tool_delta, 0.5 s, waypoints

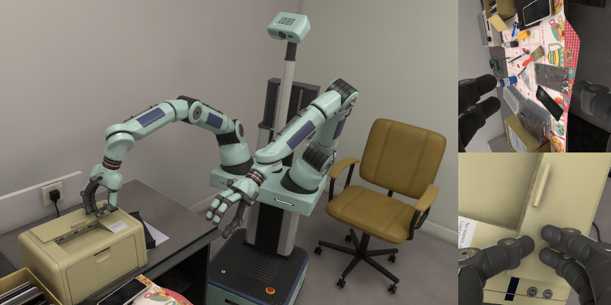R -400 754 1118, -30 95 -11, -88 -23 41, 5, tips 0 -11 173, 15 16 178, -15 17 178. L 33 702 1009, -54 59 -60, 39 81 45, 90, tips 0 57 177, 15 -55 178, -15 -55 178. Camera 947, 3 41 91, 100 -8 0

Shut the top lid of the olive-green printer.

R500508497499499500545t500464506i500512500m500512500 L502499503500500500521t500511500i500488500m500488500
